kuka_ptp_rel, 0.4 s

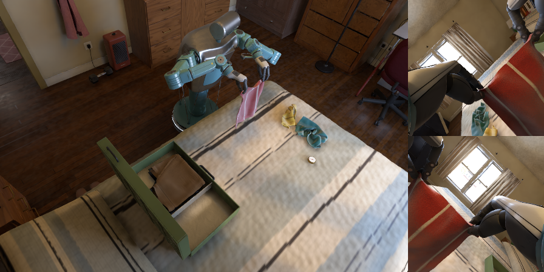R joints 134 59 -85 129 60 -71 66, 574 -183 386, 46 9 -89, 87 17 47, 0, tips 14 36 126, 21 50 125, 3 50 125. L joints 103 13 -54 116 32 -105 60, 577 1 384, 46 -11 -88, -86 20 -47, 0, tips 15 -34 124, 21 -49 125, 5 -48 125. Torso joints 121. Base. Camera 1217 -1179 1409, -42 45 -79, 67 74 7

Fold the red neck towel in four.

R: PTP_REL {A1 -3.06, A2 -7.45, A3 -0.70, A4 -10.27, A5 -2.23, A6 2.80, A7 -2.54}
L: PTP_REL {A1 -1.40, A2 3.02, A3 1.42, A4 -6.84, A5 0.36, A6 7.47, A7 -5.61}
